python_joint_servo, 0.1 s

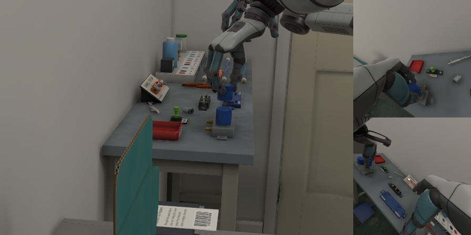R joints 112 69 -45 134 -105 98 -123, 593 -278 201, 0 0 -100, 100 0 0, 119, tips 21 -14 152, 30 130 154, 6 130 155. L joints 153 27 -111 110 75 -86 109, 750 29 108, 0 1 -100, -89 -46 0, 27, tips 23 -34 153, 34 -82 154, 9 -82 154. Torso joints 283. Base. Camera 1140 1417 418, -18 -95 -27, -98 18 3
right.servo_j([1.956, 1.199, -0.788, 2.332, -1.828, 1.717, -2.148])
right.gripper.move(0.119)
right.move_thumb(0.021, -0.014, 0.152)
right.move_index(0.030, 0.130, 0.154)
right.move_middle(0.006, 0.130, 0.155)
left.servo_j([2.673, 0.472, -1.937, 1.914, 1.301, -1.505, 1.903])
left.gripper.move(0.027)
left.move_thumb(0.023, -0.034, 0.153)
left.move_index(0.034, -0.082, 0.154)
left.move_middle(0.009, -0.082, 0.154)
torso.move(0.283)
base.move(0.000, 0.000, 0.000)

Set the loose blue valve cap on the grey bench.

right.servo_j([1.955, 1.201, -0.787, 2.330, -1.827, 1.714, -2.150])
left.servo_j([2.681, 0.403, -1.918, 1.873, 1.338, -1.525, 1.922])
left.gripper.move(0.013)
left.move_thumb(0.024, -0.056, 0.147)
left.move_index(0.033, -0.073, 0.152)
left.move_middle(0.008, -0.072, 0.151)
